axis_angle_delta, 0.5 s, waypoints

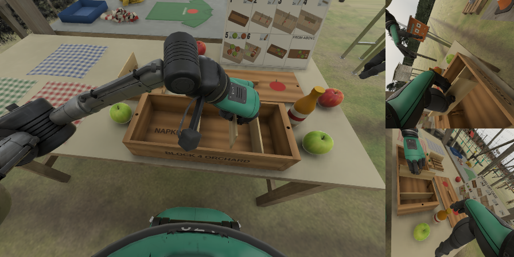R 378 -385 255, 1 0 -100, 75 66 1, 96, tips 15 -12 123, 21 106 124, 4 106 125, -13 107 122, -28 104 102. L 372 -88 148, 38 -7 -92, 8 100 -4, 0, tips 15 -40 123, 23 -53 125, 6 -53 125, -10 -42 56, -22 -41 51. Base. Head 3 49. Camera 135 4 451, 55 3 -83, 5 -100 -1

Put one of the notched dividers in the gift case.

right position: 0.0 0.0 0.0
left position: -0.1 -0.1 -1.3; rotation: -0.55 -0.60 -0.58 0.9; gripper: 0.1; thumb: 0.8 -4.9 -3.8; index: -0.6 2.6 -1.6; middle: -0.3 2.7 -1.9; ring: 0.0 0.1 0.0; little: 0.1 0.1 0.1
